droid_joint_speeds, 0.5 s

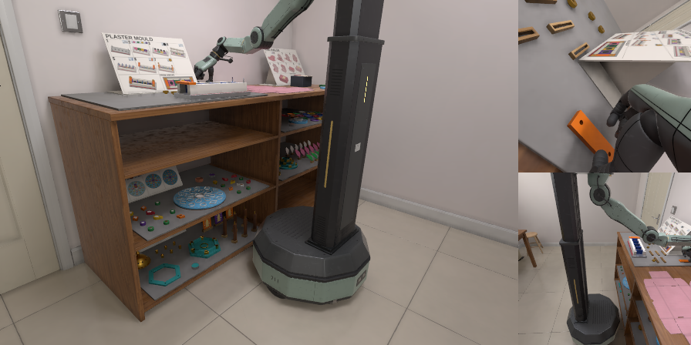R joints 8 49 44 40 -79 -105, 816 25 913, 35 -2 -94, 5 100 0, 27, tips 22 24 129, 22 88 130, 8 53 89, -13 48 79. Torso joints 678. Base. Camera -679 1173 1045, 62 -70 -35, -74 -67 2

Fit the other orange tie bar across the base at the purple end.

[0.00, 0.02, -0.17, 0.02, 0.12, -0.10, 0.76, 0.000, 0.000, 0.000, 0.000, 0.000, 0.000, 0.000, 0.000, 0.000, 0.000, 0.000, 0.000, 0.000, 0.000, 0.000, 0.000]
